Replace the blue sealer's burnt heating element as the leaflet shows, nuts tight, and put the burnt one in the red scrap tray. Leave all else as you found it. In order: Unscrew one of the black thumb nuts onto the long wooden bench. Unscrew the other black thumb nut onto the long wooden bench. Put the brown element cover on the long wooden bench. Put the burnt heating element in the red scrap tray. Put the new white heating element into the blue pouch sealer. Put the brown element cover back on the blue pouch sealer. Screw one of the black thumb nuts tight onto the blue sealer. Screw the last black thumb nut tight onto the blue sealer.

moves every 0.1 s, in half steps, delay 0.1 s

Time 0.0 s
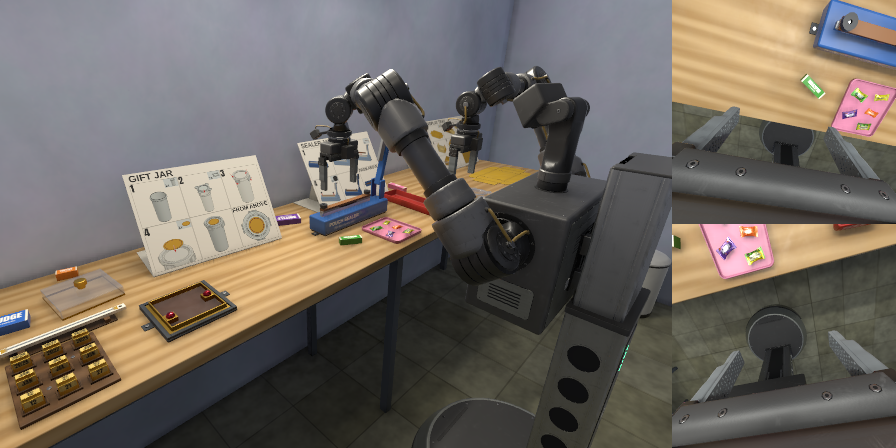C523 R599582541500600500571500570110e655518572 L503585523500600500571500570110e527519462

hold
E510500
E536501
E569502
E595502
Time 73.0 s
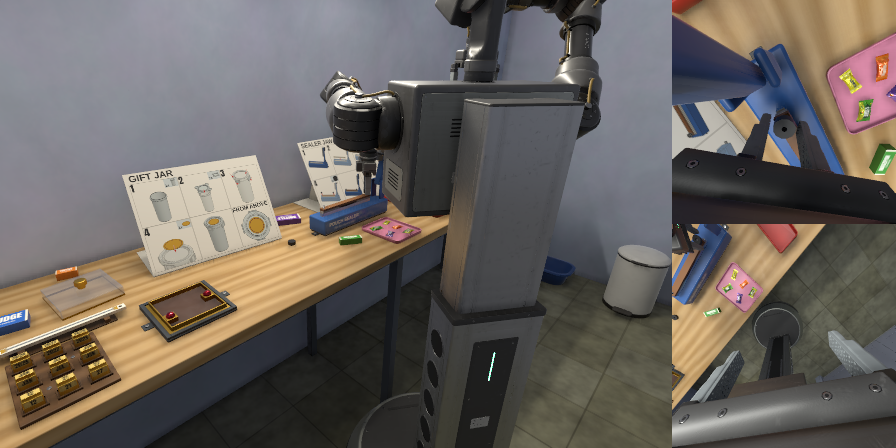C523 R602525551500600500598500519110e664460544 L531618606500600500515500401027e503523556

L500500500500378500500
L500500500500376500500
L500500500502376501500e495518501
L500500500502378501500e496506502
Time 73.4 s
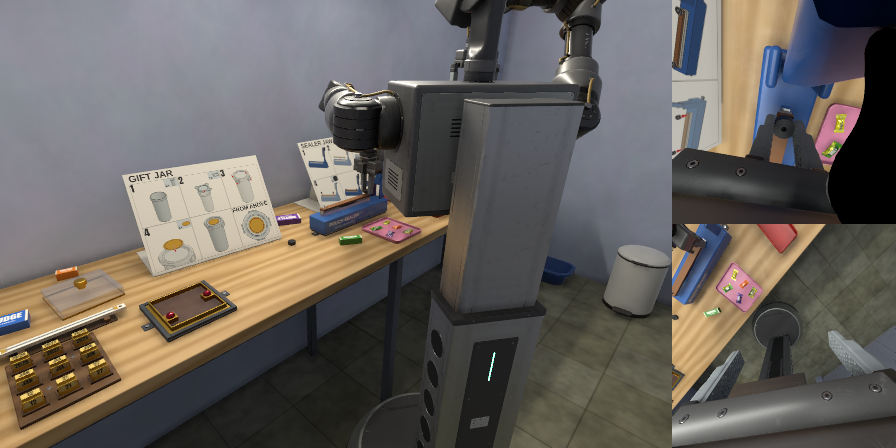C523 R601524551500600500598500519110e664460544 L531618606500600500582500443024e502529556

L500500500500392500510e499498502
L500500500500470500500
L500500500500556500500
L500500500500610500500
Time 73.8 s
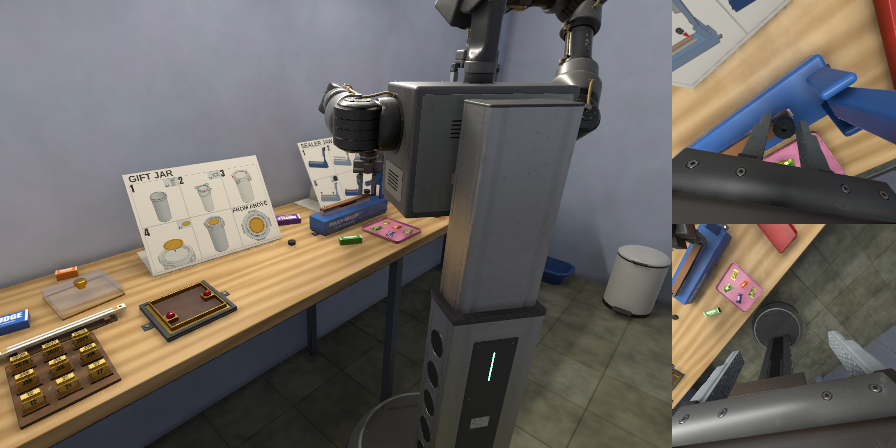C523 R602525551500600500598500519110e664461544 L531618606500600500599500485034e502528556

L500500500500624500500
L500500500500624500500e507468500
L500500500500622500500
L500498500500622500500e503480499
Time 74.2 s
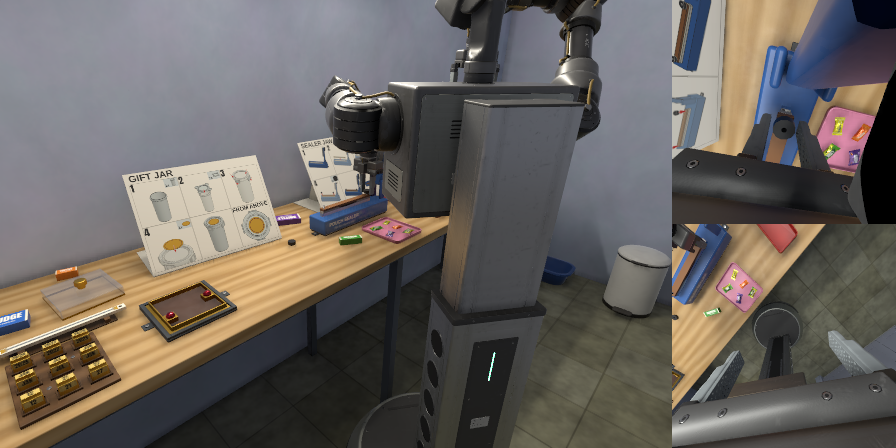C523 R601524551500600500598500519110e664460544 L531618606500600500556500417034e504522556

L500500500500606500466e500500500
L500500500500530500500
L500500500500444500500
L500500500500390500500
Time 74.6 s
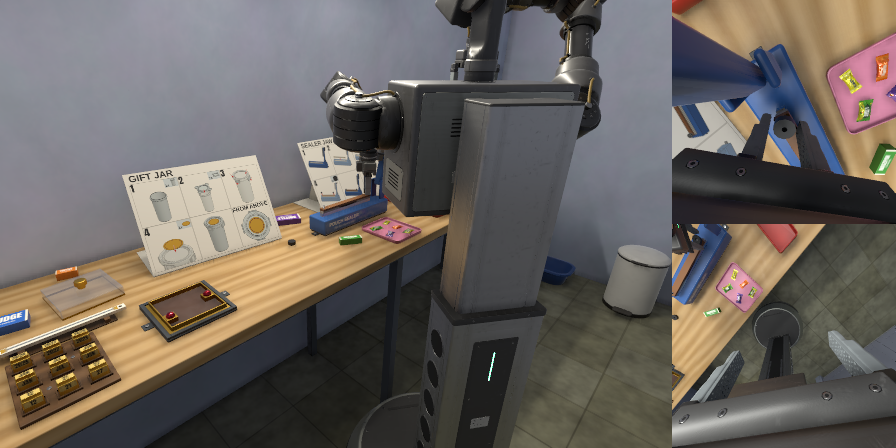C523 R602525551500600500598500519110e664460544 L531618606500600500514500401027e503524556

L500500500500376500500
L500500500502376501500
L500500500502376501500e493514503
L500500500502378501500e496504502
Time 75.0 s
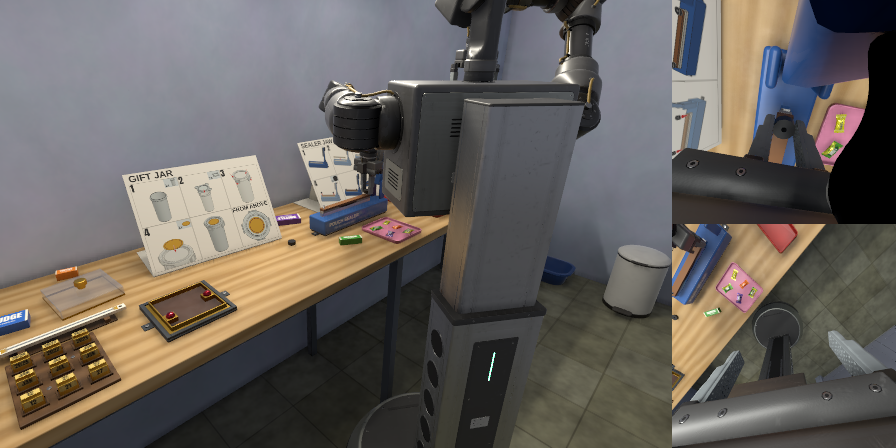C523 R601525551500600500598500519110e664460544 L531618606500600500583500444025e502529556

L500500500502394501510e499496502
L500500500500470500508
L500500500500556500500
L500500500500610500500
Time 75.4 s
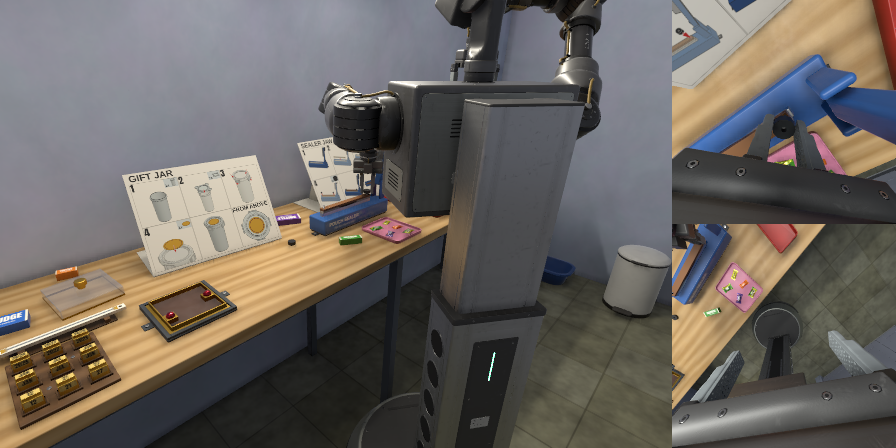C523 R601524551500600500598500519110e664460544 L531618606500600500599500485035e502527556

L500500500502622501500e503468499
L500498500500624500500
L498498499500622500500
L500498500500622500500e503490499
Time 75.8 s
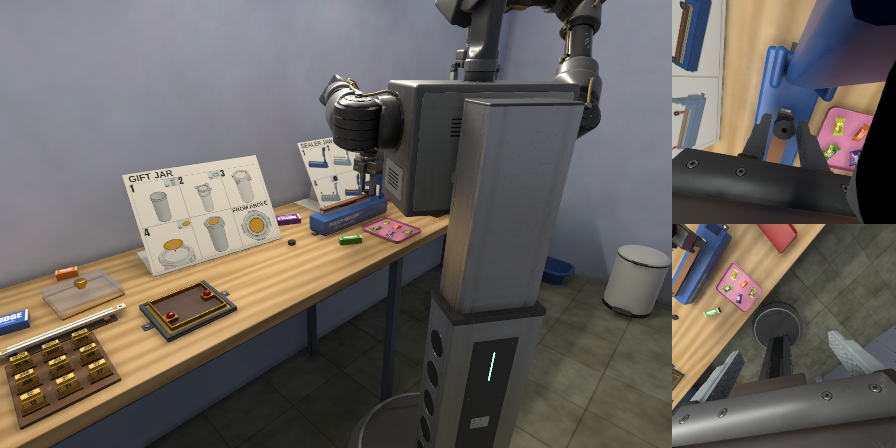C523 R602524550500600500598500519110e664460544 L531618606500600500556500417033e504522556

L500500500500608500466
L500500500500530500500
L500500500500444500500
L500500500500390500500
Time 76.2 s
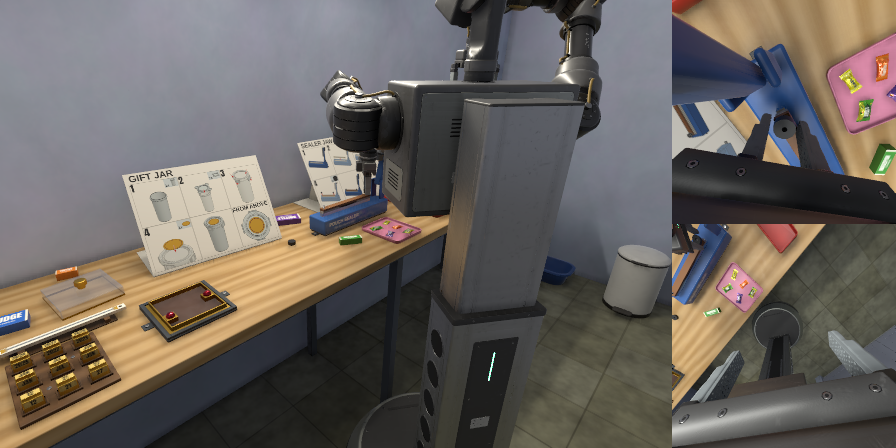C523 R602524551500600500598500519110e664460544 L531618606500600500515500401026e504523556

L500500500500378500500
L500500500502376501500
L500500500502376501500e492526502
L500500500500376500500e496512502
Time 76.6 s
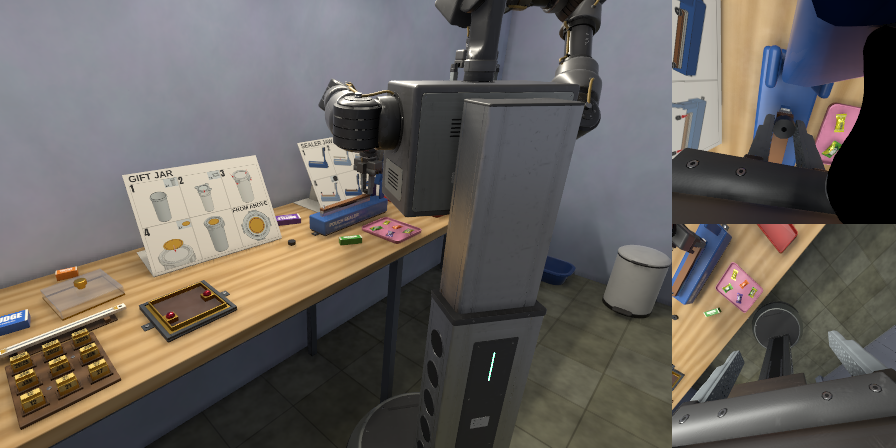C523 R601525551500600500598500519110e664460544 L531618606500600500582500443026e502529556

L500500500500392500510e502496501
L500500500502472501508
L500500500502556501500
L500500500500610500500
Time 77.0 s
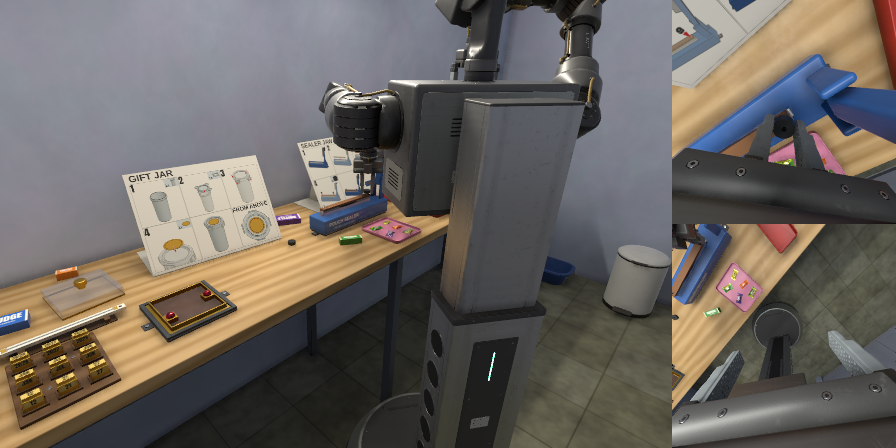C523 R602524550500600500598500519110e664460545 L531618606500600500599500485035e502527556

L500500500500622500500e513468498
L500500500500624500500
L498498499500624500500e505478499
L500498500500624500500e503492499
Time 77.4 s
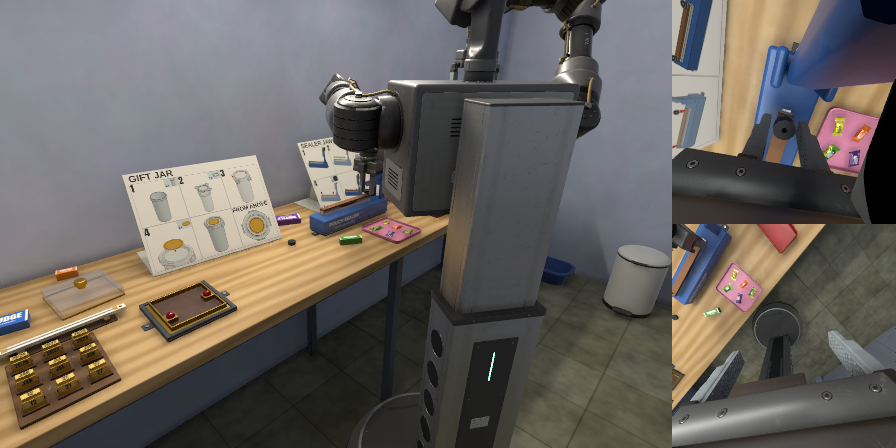C523 R602525551500600500598500519110e664460544 L531618606500600500556500417034e504522556

L500500500500608500466e500500500
L500500500500530500500
L500500500500442500500
L500500500500390500500
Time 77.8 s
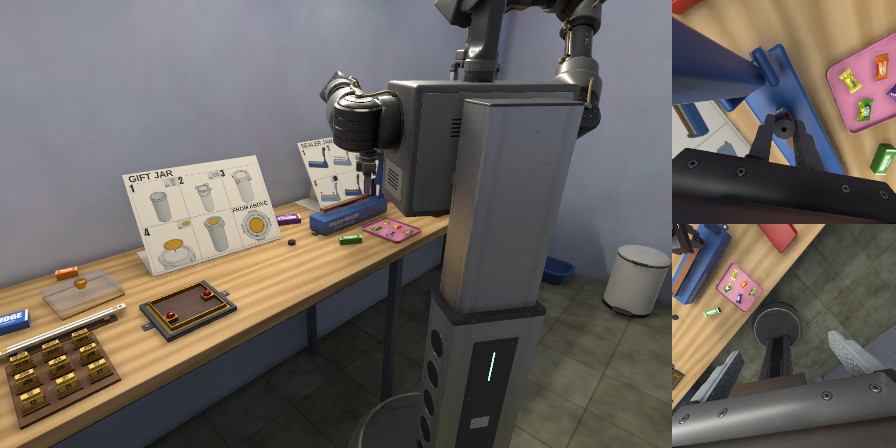C523 R601524551500600500598500519110e664460544 L531618606500600500515500401024e503523556

L500500500500378500500
L500500500500374500500
L500500500500378500500e497518501
L500500500500376500500e500506500
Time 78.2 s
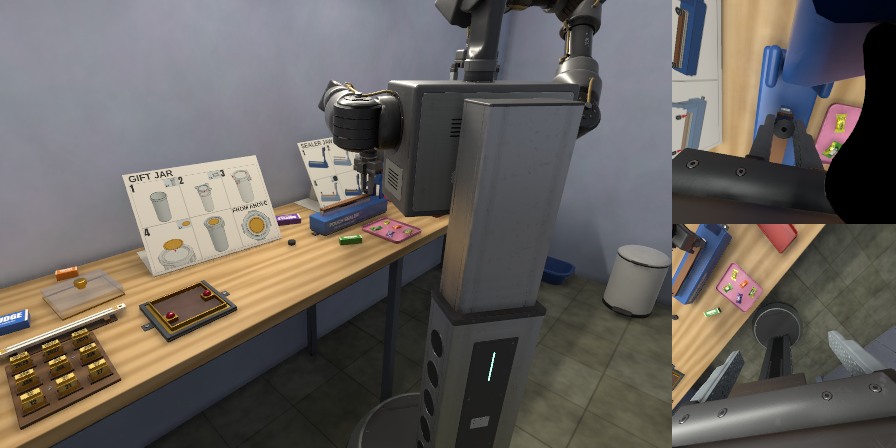C523 R601524551500600500598500519110e664460544 L531618606500600500582500443024e502529556

L500500500500384500500e502498501
L500500500500422500500
hold
hold
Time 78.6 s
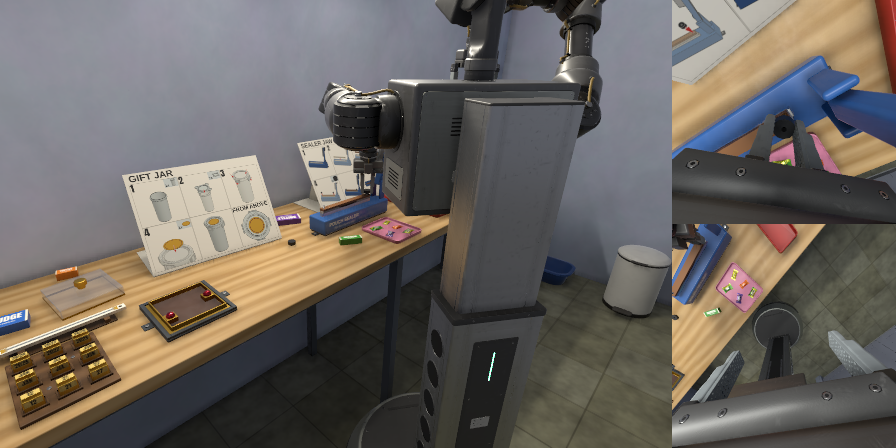C523 R602524551500600500598500519110e664460545 L531618606500600500600500504024e502529556

hold
L500500500500546500510
L500500500500592500500
L500500500500620500500
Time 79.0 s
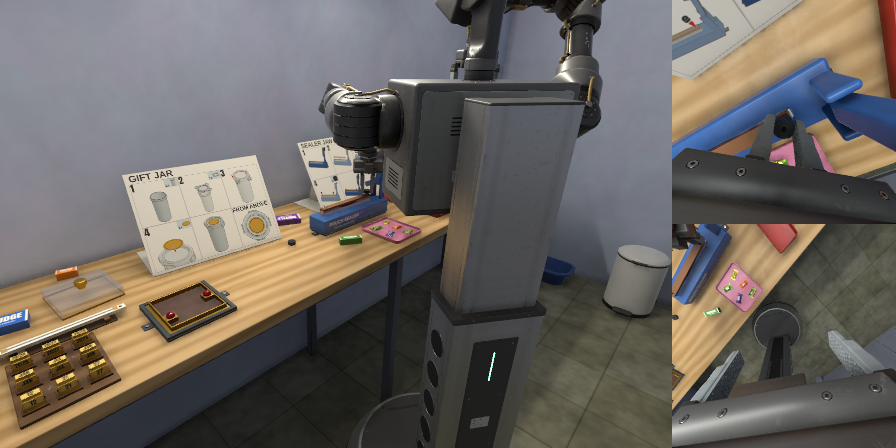C523 R602524550500600500598500519110e664460545 L531618606500600500599500487027e502527556

L500500500500622500500e505468499
L500498500500622500500
L498496499500622500500
L500496500500622500500e507488500
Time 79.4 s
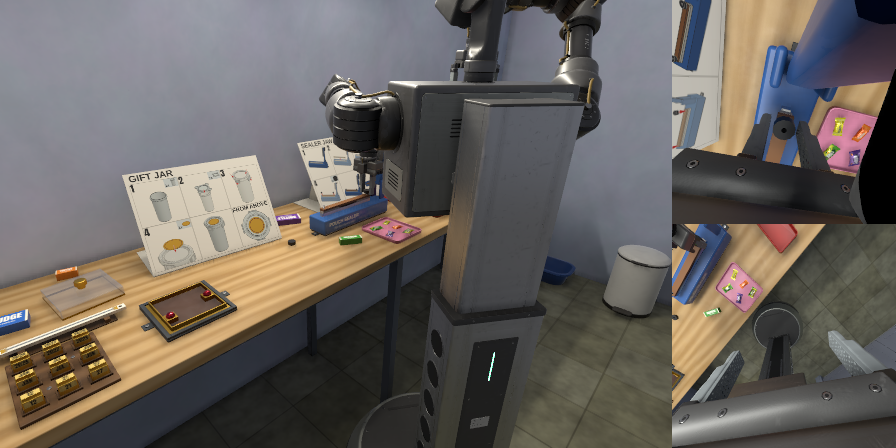C523 R602525551500600500598500519110e664460544 L531618606500600500556500417034e504521556

L500500500500606500466
L500502500500530500500
L500500500500444500500
L500500500500390500500
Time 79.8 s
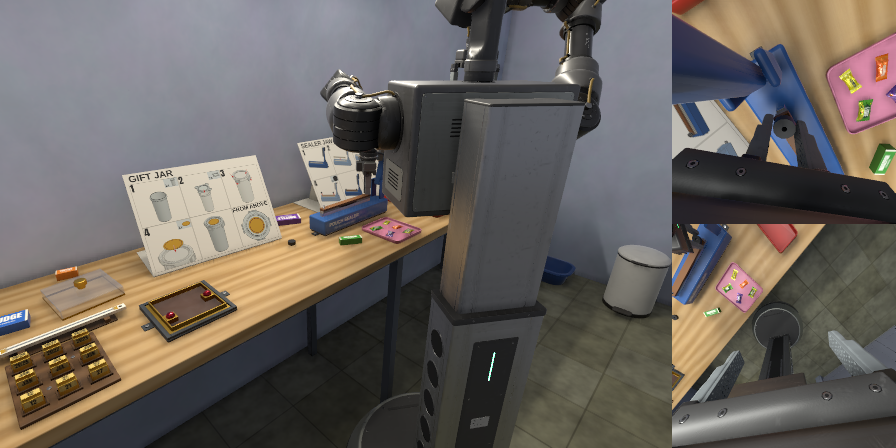C523 R602525551500600500598500519110e664460544 L531618606500600500515500401025e504522556

L500500500500378500500
L500500500500376500500
L500500500502376501500
L500500500502376501500e495516501
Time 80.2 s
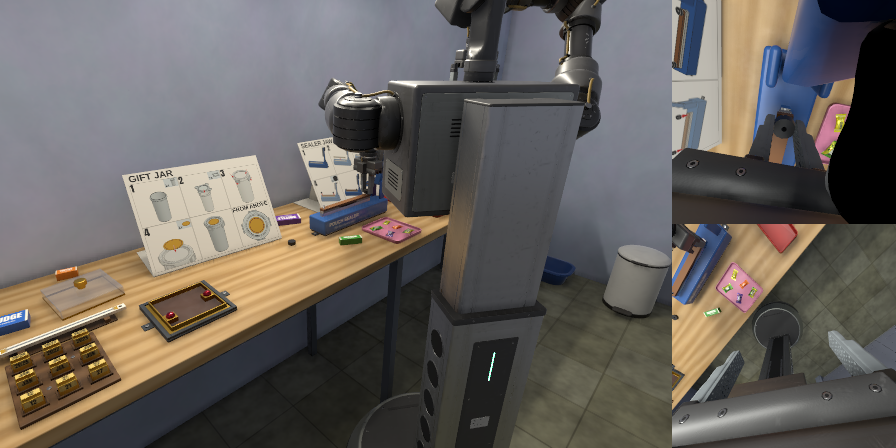C523 R601524551500600500598500519110e664460544 L531618606500600500582500443025e502528556

L500500500500392500510e499500502
L500500500500470500509
L500500500500558500500e504472500
L500500500500610500500
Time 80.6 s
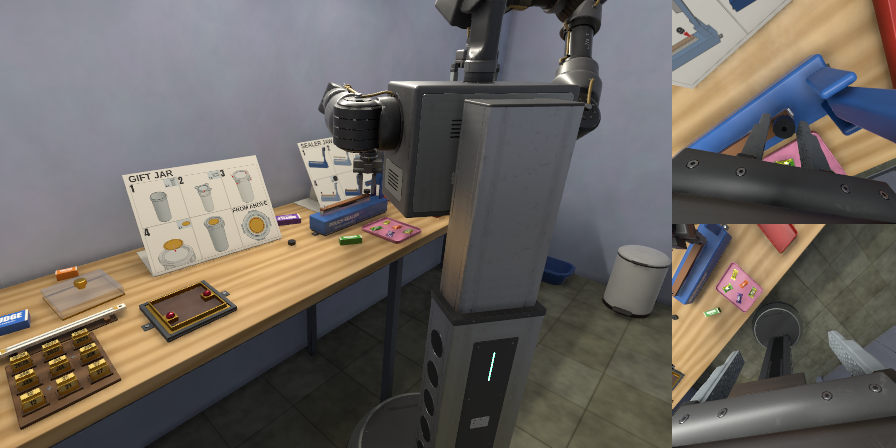C523 R602524550500600500598500519110e664460544 L531618606500600500599500485035e502527556

L500500500500622500500
L500500500500622500500
L500498500500622500500
L500498500500622500500e503490499
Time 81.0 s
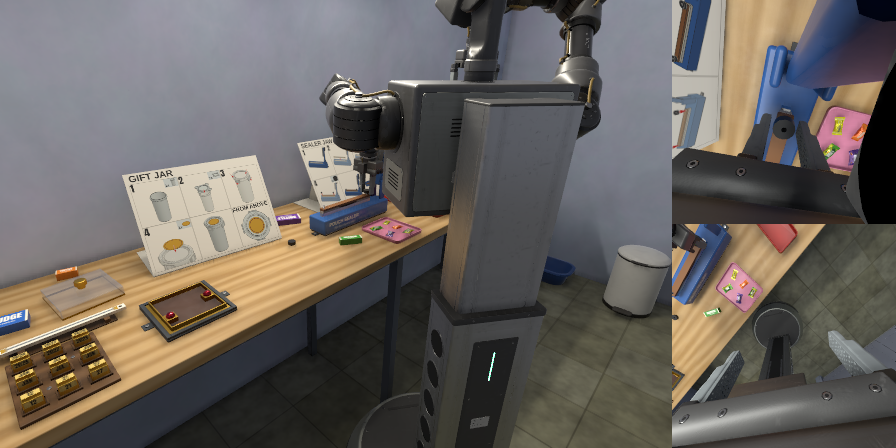C523 R602525551500600500598500519110e664460544 L531618606500600500556500417034e504521556

L500500500500606500466
L500500500500530500500e490514501
L500500500500444500500
L498500499500390500500
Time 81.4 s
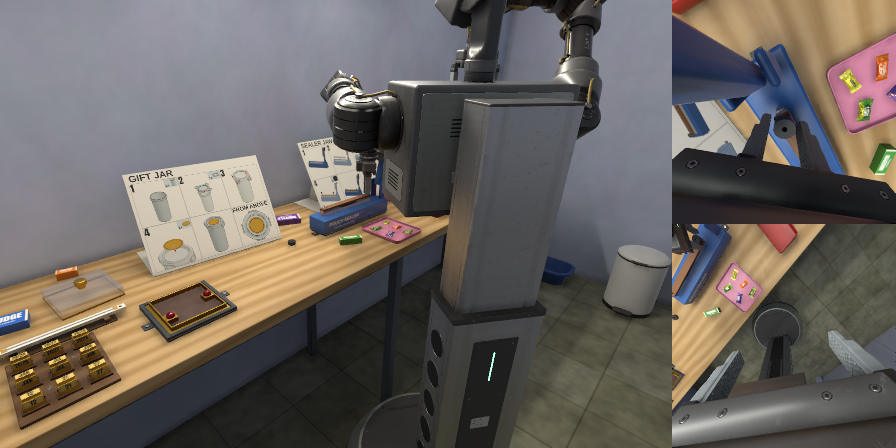C523 R602524550500600500598500519110e664460544 L531617606500600500515500401034e503523556

L498500499500378500500
L498500499500378500500
L500500500500378500500e496516502
L500500500500378500500e499506502
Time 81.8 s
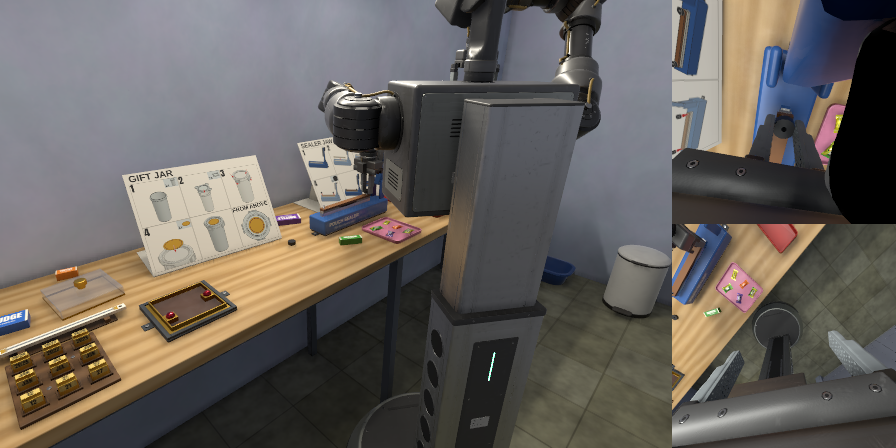C523 R602525551500600500598500519110e664460544 L531617606500600500582500443024e502529556

L500500500500394500510e502496501
L500500500500470500500
L500500500500556500500
L500500500500610500500
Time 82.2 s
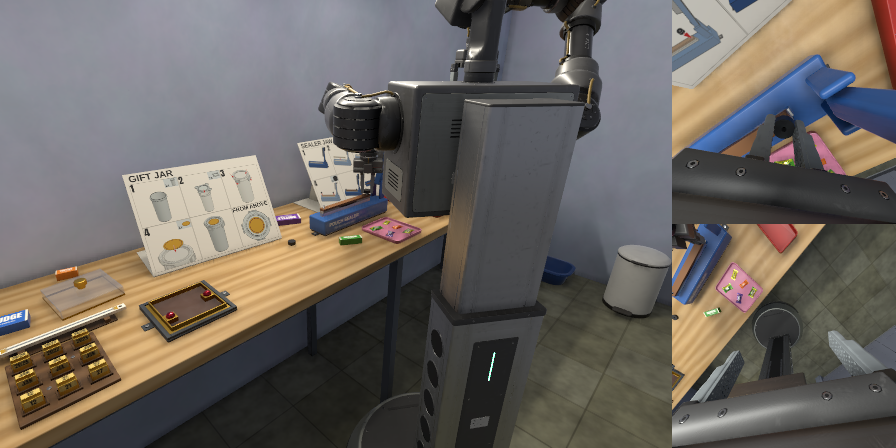C523 R601524550500600500598500519110e664460544 L531618606500600500599500485032e502527556

L500500500500622500500e510468499
L500500500500624500500
L498500499500622500500
L501500498500624500500e503490499
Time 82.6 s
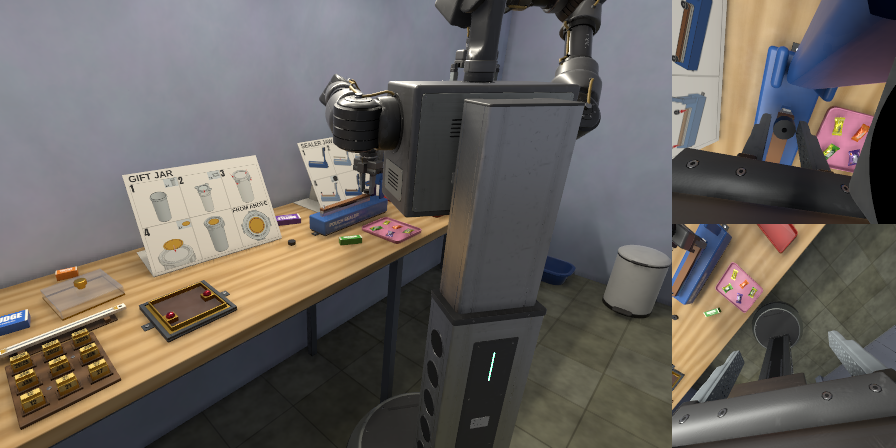C523 R602524551500600500598500519110e664460544 L531618606500600500556500417034e504522556

L500498500500608500466
L500500500500530500500
L500498500500442500500
L500500500502388501500
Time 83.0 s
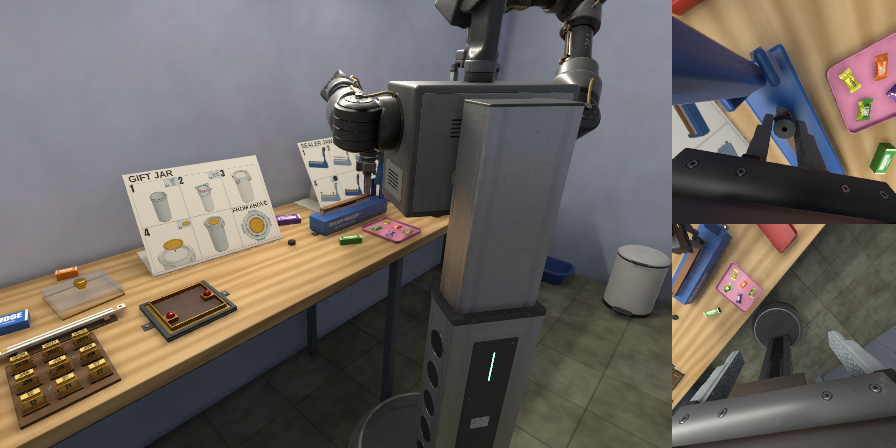C523 R602524550500600500598500519110e664460544 L531618606500600500514500401025e504522556

L500500500502376501500
L500500500500376500500
L500500500500376500500e493522503
L500500500500376500500e496514502
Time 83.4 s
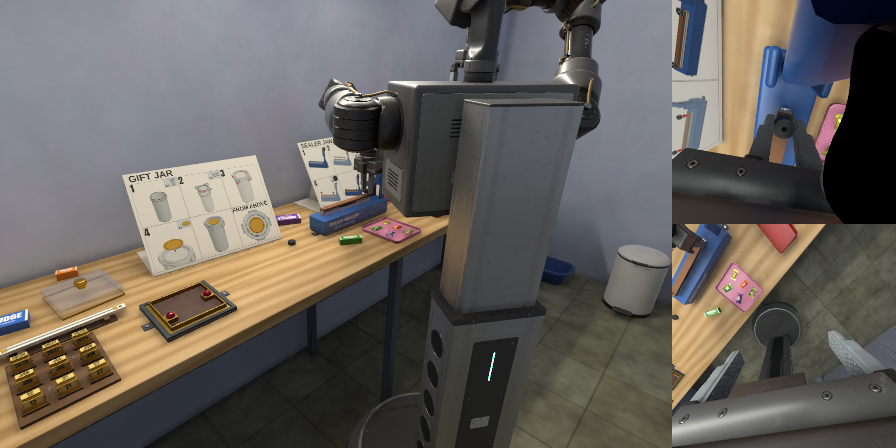C523 R601524551500600500598500519110e664460544 L531617606500600500582500443025e502528556

L500500500500394500510e498502503
L500500500502470501509
L500500500500556500500e504478500
L500500500500610500500
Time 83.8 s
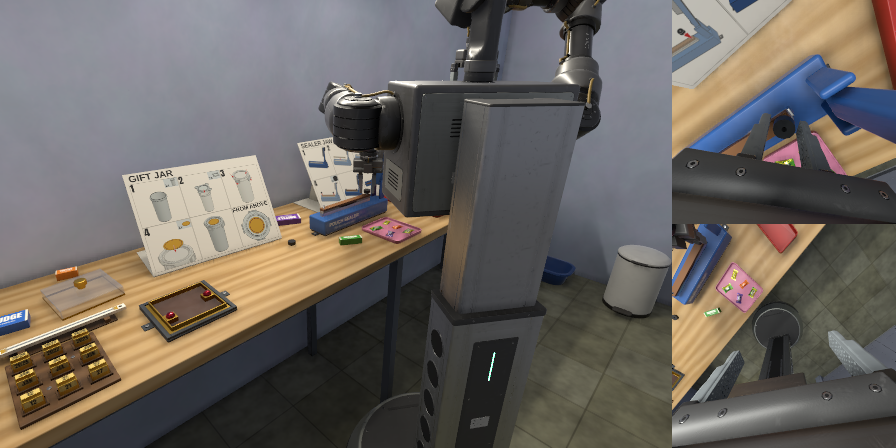C523 R601524551500600500598500519110e664460544 L531618606499600500599501485034e502527556

L500500500500624500500
L500500500500624500500
L498500499500624500500
L500498500500622500500e505482499
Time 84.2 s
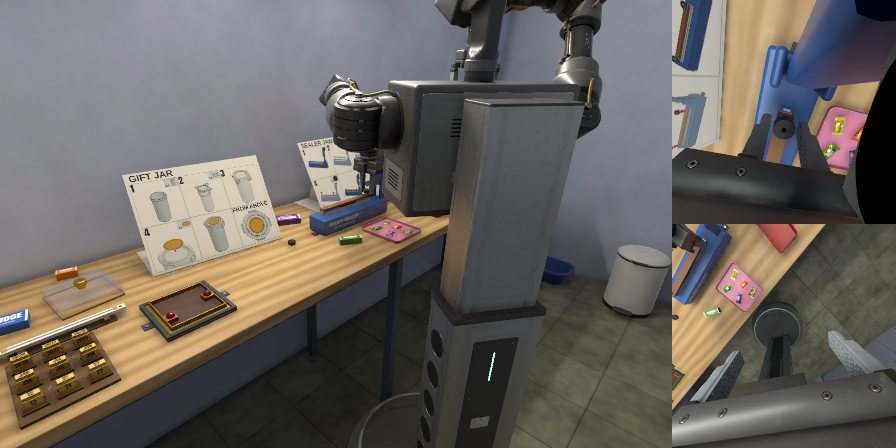C523 R602524550500600500598500519110e664460544 L531618606500600500556500417034e504522556

L501500498500608500466e500498500
L500500500500528500500
L500500500500442500500
L500500500500390500500
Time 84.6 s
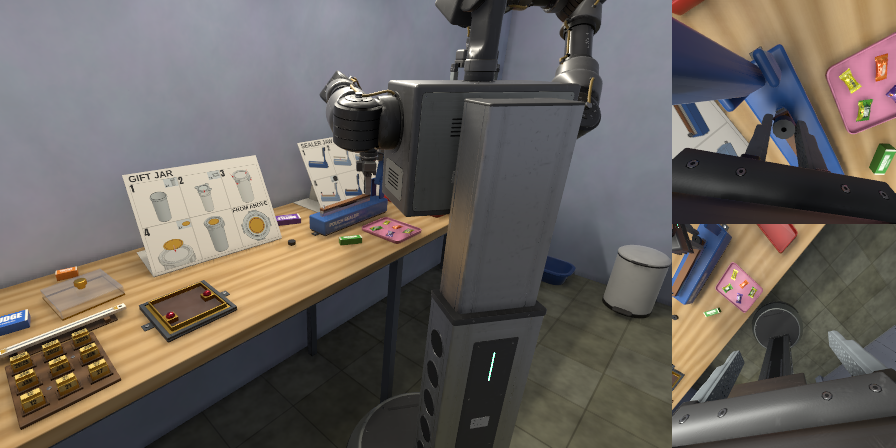C523 R602524550500600500598500519110e664460545 L531618606500600500514500401026e503523556

L500500500500378500500
L500500500500376500500
L500500500500376500500e496514502
L500500500500376500500e499502502
